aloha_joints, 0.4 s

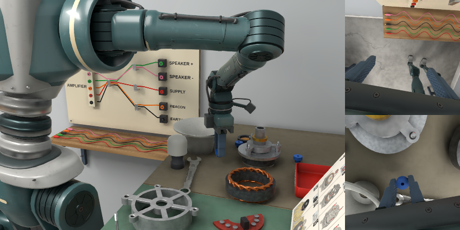R joints 89 70 -120 111 -103 61 96, 372 -347 47, 1 0 -100, -78 -63 0, 24. L joints 72 -23 59 101 103 115 110, 443 372 251, 0 0 -100, 0 -100 0, 110. Torso joints 502. Base. Camera -543 -737 481, 81 49 -31, 51 -86 -2
[1.254, -0.408, 1.036, 1.759, 1.804, 2.010, 1.922, 1.00, 1.546, 1.227, -2.095, 1.942, -1.802, 1.064, 1.671, 0.22, 0.502, 0.000, 0.000, 0.000]

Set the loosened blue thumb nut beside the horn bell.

[1.251, -0.410, 1.038, 1.760, 1.808, 2.007, 1.924, 1.00, 1.444, 1.199, -2.050, 1.894, -1.841, 1.026, 2.504, 0.17, 0.503, 0.000, 0.000, 0.000]
